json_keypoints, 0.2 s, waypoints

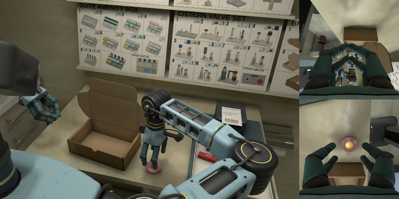R 453 -174 63, 0 0 -100, -99 14 0, 60, tips 19 -38 131, 19 38 131, -19 38 131, -19 -38 131. L 481 206 133, -11 -69 -71, 99 -15 -1, 0, tips 18 6 131, 19 -8 130, -19 -7 130, -19 6 131. Base. Camera -146 -289 690, 82 18 -55, 24 -97 2
{"right": {"points": [453.1, -174.4, 182.7, 493.0, -180.1, 62.8, 413.7, -168.6, 62.7], "thumb": [19.0, -38.5, 130.7], "index": [18.6, 38.0, 131.1], "middle": [-18.6, 38.1, 131.3], "ring": [-18.6, -38.2, 130.8]}, "left": {"points": [493.9, 289.6, 218.8, 490.4, 204.8, 133.4, 470.7, 207.7, 133.6], "thumb": [18.2, 5.5, 130.8], "index": [18.6, -7.6, 130.4], "middle": [-18.6, -6.6, 130.4], "ring": [-18.6, 6.3, 130.5]}, "base": [0.0, 0.0, 0.000]}

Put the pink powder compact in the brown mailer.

{"right": {"points": [453.7, -174.9, 135.1, 487.1, -179.0, 15.3, 421.5, -169.6, 15.0], "thumb": [19.0, -29.5, 130.7], "index": [18.6, 29.0, 131.1], "middle": [-18.6, 29.2, 131.3], "ring": [-18.6, -29.2, 130.8]}, "left": {"points": [493.6, 289.0, 219.2, 490.3, 204.4, 133.6, 470.6, 207.5, 133.6], "thumb": [18.2, 2.0, 129.2], "index": [18.6, -4.1, 128.9], "middle": [-18.6, -3.4, 129.4], "ring": [-18.6, 3.1, 128.5]}, "base": [-0.1, -0.1, 0.000]}
